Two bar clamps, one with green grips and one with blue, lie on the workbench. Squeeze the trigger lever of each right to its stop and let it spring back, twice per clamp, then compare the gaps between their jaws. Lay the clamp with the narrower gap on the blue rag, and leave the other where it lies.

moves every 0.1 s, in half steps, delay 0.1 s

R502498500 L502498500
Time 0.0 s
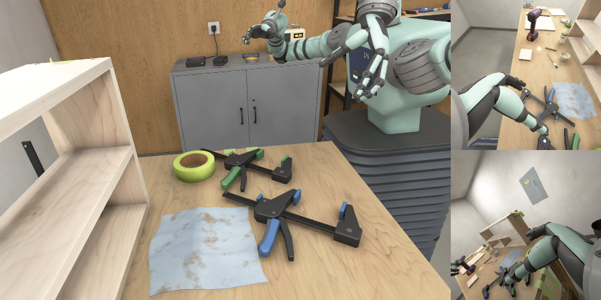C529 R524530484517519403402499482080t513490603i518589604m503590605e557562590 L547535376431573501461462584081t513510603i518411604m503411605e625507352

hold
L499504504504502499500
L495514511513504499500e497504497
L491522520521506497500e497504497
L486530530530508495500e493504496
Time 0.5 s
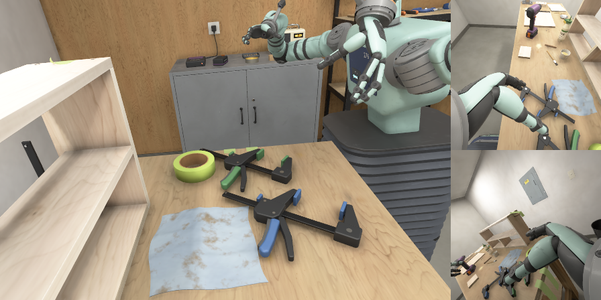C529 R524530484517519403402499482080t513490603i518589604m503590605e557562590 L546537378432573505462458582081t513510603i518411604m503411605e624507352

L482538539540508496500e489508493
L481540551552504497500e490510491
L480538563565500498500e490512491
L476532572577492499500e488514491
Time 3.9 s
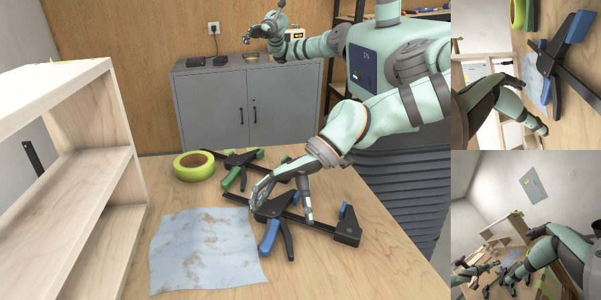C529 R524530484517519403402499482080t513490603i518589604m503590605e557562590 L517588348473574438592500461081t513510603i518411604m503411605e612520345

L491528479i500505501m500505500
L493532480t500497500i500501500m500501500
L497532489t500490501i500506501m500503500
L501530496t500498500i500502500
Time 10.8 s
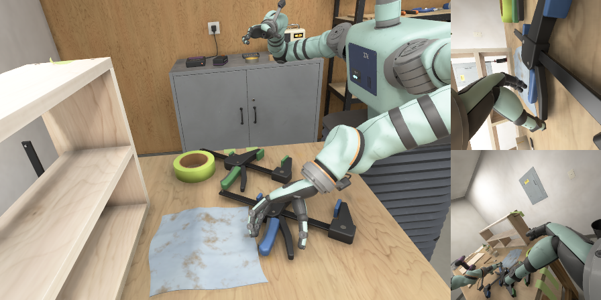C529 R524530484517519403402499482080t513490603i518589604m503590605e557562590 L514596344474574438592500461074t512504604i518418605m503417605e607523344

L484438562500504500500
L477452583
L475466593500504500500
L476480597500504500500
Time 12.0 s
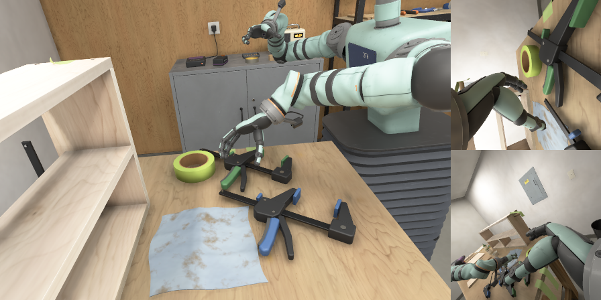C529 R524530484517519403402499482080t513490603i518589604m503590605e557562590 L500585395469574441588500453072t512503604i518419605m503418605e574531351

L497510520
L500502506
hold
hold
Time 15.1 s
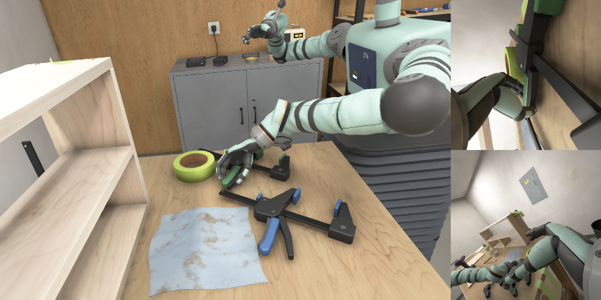C529 R524530484517519403402499482080t513490603i518589604m503590605e557562590 L494601396468575441588500453025t512476603i516439605m503439604e568541353

Lt503467484i495525490m500510497
Lt503462480i493525490m499510497
Lt504464482i497524490m500509497
Lt507464482i502525490m501510497
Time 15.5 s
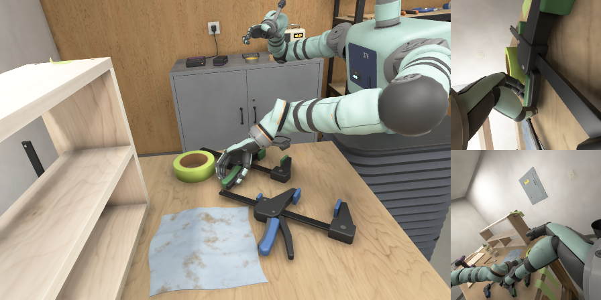C529 R524530484517519403402499482080t513490603i518589604m503590605e557562590 L493601396468575441588500453025t511478604i515441604m503440604e567541354

Lt508463480i503527489m501511496
Lt505471488i501521493m500509497
L504496501t501489497i499507498m500503499
L506496500t499500500i499500500m500499500
L509496498t499501500i499499500m500499500
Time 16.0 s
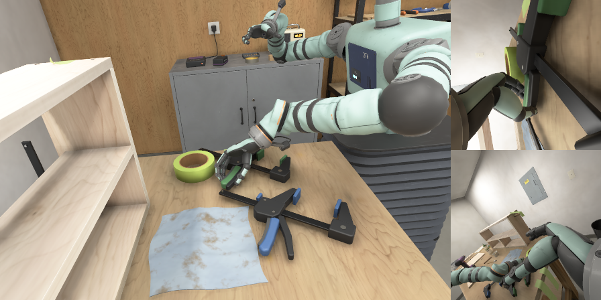C529 R524530484517519403402499482080t513490603i518589604m503590605e557562590 L493601396468575441588500453026t511479604i516440605m503440605e567541354

L509496498t500501500i499499500m500498500
L507496498t500500499i499499500m500499500
L507496498t500504500i500496500m500496500
L507496498t501511500i501489500m501489500
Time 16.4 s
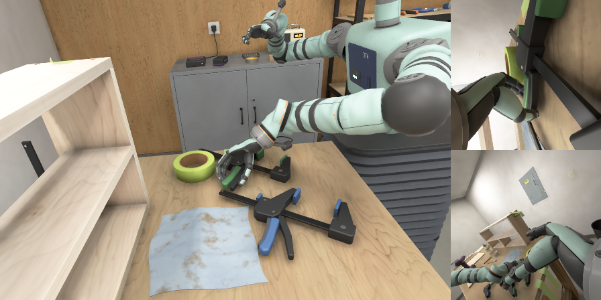C529 R524530484517519403402499482080t513490603i518589604m503590605e557562590 L494601396469575441588500453035t511484604i515436605m503436605e568541353

L507496498t501517499i502482499m501482499
L507496498t501515499i503484499m501484499
L507498498t501508499i502497500m500497500
Lt500503500i501500500m500499500
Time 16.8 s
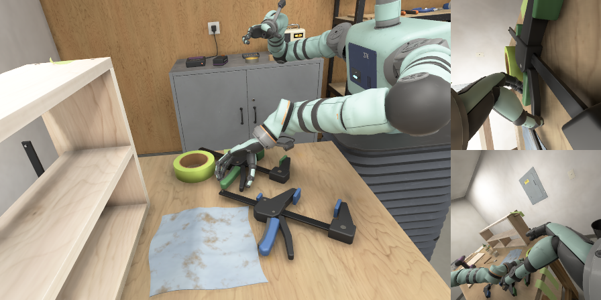C529 R524530484517519403402499482080t513490603i518589604m503590605e557562590 L495601395468575441588500453068t512500604i516419605m504419605e569541352

Lt500495501i501505501m500503501
L500496500t500488501i500509500m500508500
L500496502t500486500i500513500m500512500
L497496503t500488500i500512500m500512500
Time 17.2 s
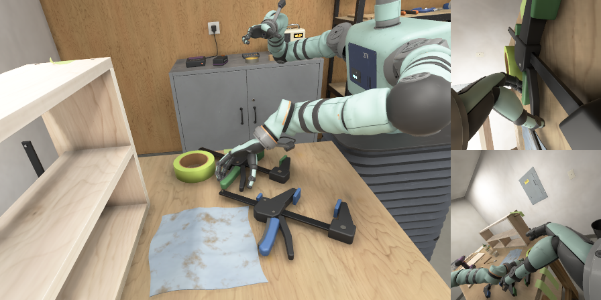C529 R524530484517519403402499482080t513490603i518589604m503590605e557562590 L496601395468575441588500453063t513498604i518423605m504422605e570541352

L497496503t501500500i500501500m500502500
L497496503t502484499i500508500m500502500
L497496503t503467493i499518497m500507498
L495496505t504456486i499527494m500513497
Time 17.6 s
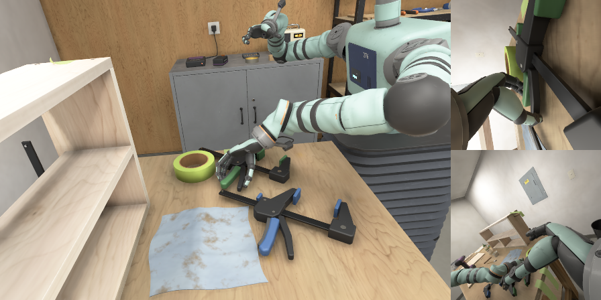C529 R524530484517519403402499482080t513490603i518589604m503590605e557562590 L495601395468575441588500453050t513492605i518430605m504429605e569541353

L495498505t504466487i499526493m500512497e490496506
L497496503t505468484i499531489m500517496
L499496504t505471486i500530490m500515497
Lt503476490i498524492m500511498
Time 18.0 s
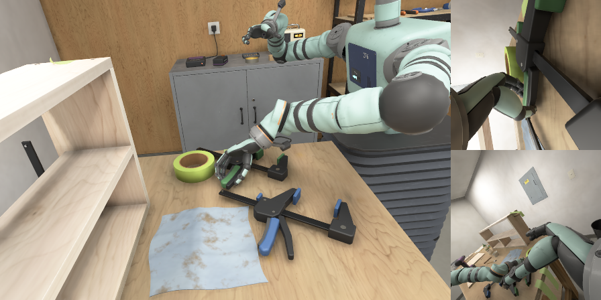C529 R524530484517519403402499482080t513490603i518589604m503590605e557562590 L493601396468575441588500453025t513475603i519438605m504437604e567540354

Lt502471487i494522492
Lt503465483i493523491m500509497
Lt504466484i497523492
Lt504471488i499520494m501507498
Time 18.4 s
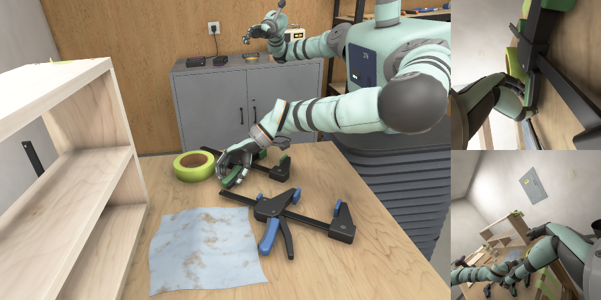C529 R524530484517519403402499482080t513490603i518589604m503590605e557562590 L493601397468575441588500453025t512478604i518441604m503440604e567541354

Lt505468485i500523492m501509497
Lt505468486i499522492m501509498
Lt504473489i498519493m500507498
Lt504469487i498522493m500508498
Lt502484495i499511497m500504499
L504496499t501500500i501500500m501500500
L507496498t500501500i500499500m501499500
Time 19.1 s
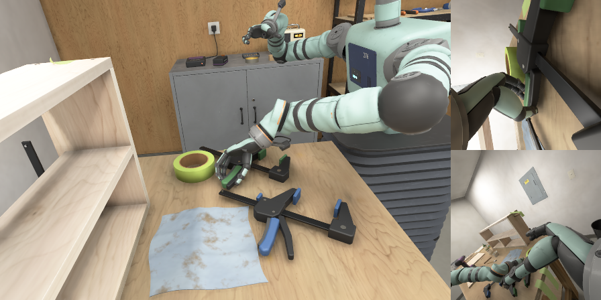C529 R524530484517519403402499482080t513490603i518589604m503590605e557562590 L493601396468575441588500453025t512478604i519441605m503440604e567541354

L507496498t500501500i501499500m500499500
L507496498t500500499i500499500m500498500
L507498498t500500499i500499500m500498500
L507498496t499507500i499493500m500492500
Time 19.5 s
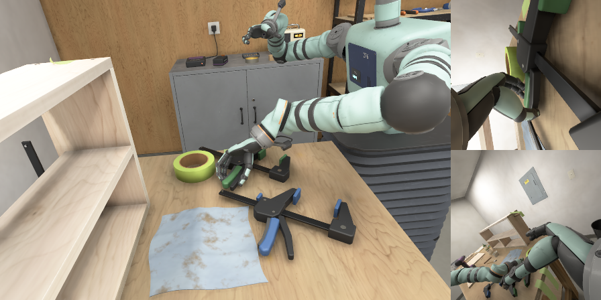C529 R524530484517519403402499482080t513490603i518589604m503590605e557562590 L494601396468575441588500453035t513484604i519436605m503436605e568540353

L507498496t499513500i499487500m500486500
L507498498t499516499i498484499m500482499
L507496498t499513499i499489499m500490500
Lt499506500i499498500m500499500
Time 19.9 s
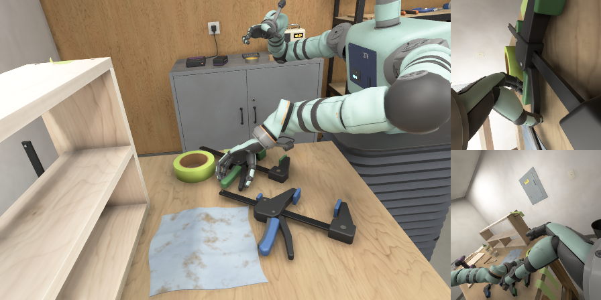C529 R524530484517519403402499482080t513490603i518589604m503590605e557562590 L495601395468575441588500453061t513497604i518423605m503422605e569540353

Lt500501500i500501500m500501500
L504486501t500504500i500495500m500495500
L504464501t501508499i500492499m500491500
L502446507500494500500i500492499
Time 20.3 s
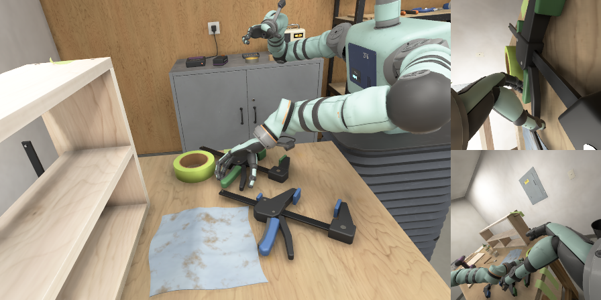C529 R524530484517519403402499482080t513490603i518589604m503590605e557562590 L496600395468575441588500453072t512503604i518419605m503418605e570539352

L505440522502482500500
L507446539501472502500
L507462553501466502500
L507474562503466503500e429496563
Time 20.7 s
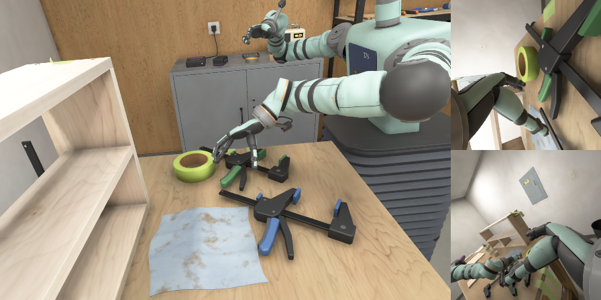C529 R524530484517519403402499482080t513490603i518589604m503590605e557562590 L497588399475575439593501464081t513511603i518410604m503411605e565536355

L509486562503468503500
L511496556502470500500
L510502550502472500500
L510506544501478502500
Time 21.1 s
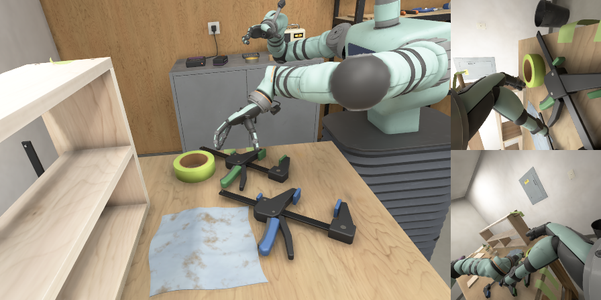C529 R524530484517519403402499482080t513490603i518589604m503590605e557562590 L498586413490576436599503488081t513511603i518410604m503411605e551535369

L508510535501482502500
L507510522502488500500
L504504509
hold
